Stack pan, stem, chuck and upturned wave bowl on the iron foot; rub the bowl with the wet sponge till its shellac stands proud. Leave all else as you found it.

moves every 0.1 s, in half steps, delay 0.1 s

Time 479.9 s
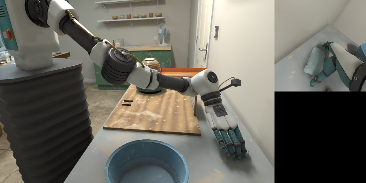C521 R573597374521598501506500400096t515473614i521621614m504621616r488622612l472618591e481530391

R496496501
hold
R496498501
hold
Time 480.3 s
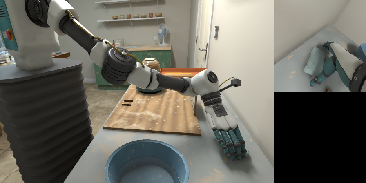C521 R573597374521598501506500400096t515473614i521621614m504621616r488622612l472618591e481530391

R497498503
R497498503
hold
R496498501
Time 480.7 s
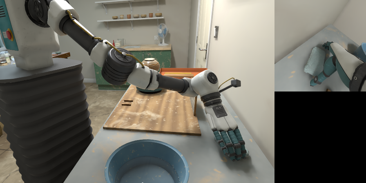C521 R573597374521598501506500400096t515473614i521621614m504621616r488622612l472618591e481531392

hold
hold
hold
hold
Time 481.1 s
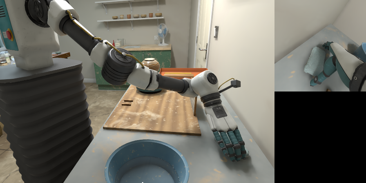C521 R573598374521598501506500400096t515473614i521621614m504621616r488622612l472618591e481531392

hold
hold
hold
R496490501
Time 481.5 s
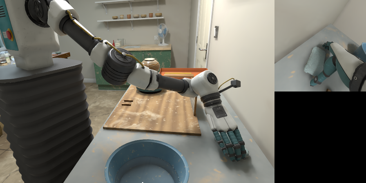C521 R573598374521598501506500400096t515473614i521621614m504621616r488622612l472618591e481531392

R497466500
R497440500
R497418500
R496410501
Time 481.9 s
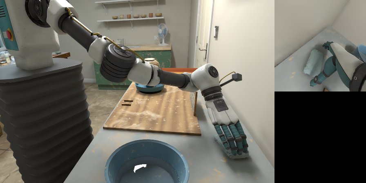C521 R573588374521598501506500400096t515473614i521621614m504621616r488622612l472618591e482523384

R496418501
R496434501
R496456501
R497472503
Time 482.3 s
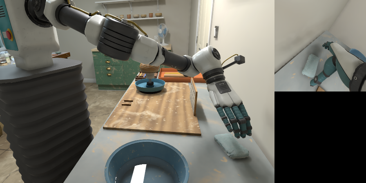C521 R573575374521598501506500400096t515473614i521621614m504621616r488622612l472618591e485508376

hold
hold
hold
hold
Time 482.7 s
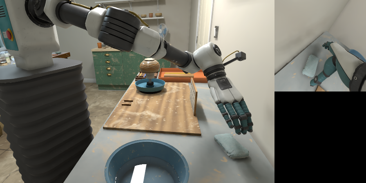C521 R573574374521598501506500400096t515473614i521621614m504621616r488622612l472618591e486502376

hold
hold
hold
hold
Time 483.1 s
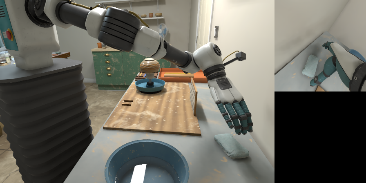C521 R573574374521598501506500400096t515473614i521621614m504621616r488622612l472618591e486502376

hold
hold
hold
hold
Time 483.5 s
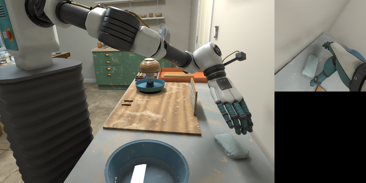C521 R573574374521598501506500400096t515473614i521621614m504621616r488622612l472618591e486502376

hold
hold
hold
hold
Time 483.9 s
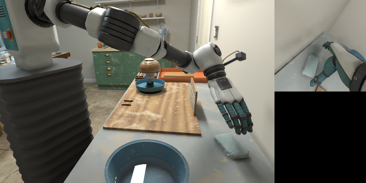C521 R573574374521598501506500400096t515473614i521621614m504621616r488622612l472618591e486502376

hold
hold
hold
hold
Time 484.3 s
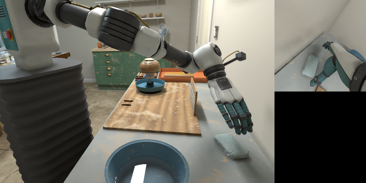C521 R573574374521598501506500400096t515473614i521621614m504621616r488622612l472618591e486502376

done
